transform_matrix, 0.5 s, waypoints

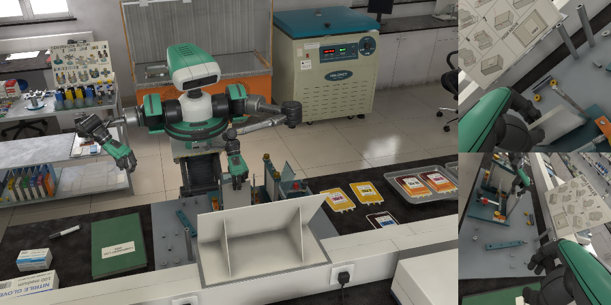R 429 -337 314, 0 0 -100, 50 86 0, 27, tips 15 26 124, 24 67 125, 7 67 125, -10 40 66, -21 39 59. L 475 99 174, -3 6 -100, -100 -4 3, 4, tips 15 -35 125, 24 -54 126, 7 -54 126, -10 -43 56, -22 -42 51. Base. Camera 1816 -171 1187, -84 15 -52, 21 98 -4
right matrix: -0.863 0.505 -0.002 0.429 0.505 0.863 -0.003 -0.337 0.000 -0.004 -1.000 0.314; gripper: 0.027; thumb: 0.015 0.026 0.124; index: 0.024 0.067 0.125; middle: 0.007 0.067 0.125; ring: -0.010 0.040 0.066; little: -0.021 0.039 0.059
left matrix: 0.034 -0.999 -0.029 0.475 -0.998 -0.036 0.058 0.099 -0.059 0.027 -0.998 0.174; gripper: 0.004; thumb: 0.015 -0.035 0.125; index: 0.024 -0.054 0.126; middle: 0.007 -0.054 0.126; ring: -0.010 -0.043 0.056; little: -0.022 -0.042 0.051
base: 0.000 0.000 0.000

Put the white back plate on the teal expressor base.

right matrix: -0.863 0.505 -0.002 0.430 0.505 0.863 -0.003 -0.337 0.000 -0.004 -1.000 0.314; thumb: 0.015 0.025 0.124; index: 0.024 0.066 0.125
left matrix: 0.035 -0.999 -0.037 0.475 -0.998 -0.037 0.057 0.098 -0.058 0.035 -0.998 0.172; gripper: 0.019; thumb: 0.015 -0.026 0.125; index: 0.023 -0.066 0.126; middle: 0.007 -0.065 0.126; ring: -0.010 -0.043 0.059; little: -0.022 -0.040 0.054
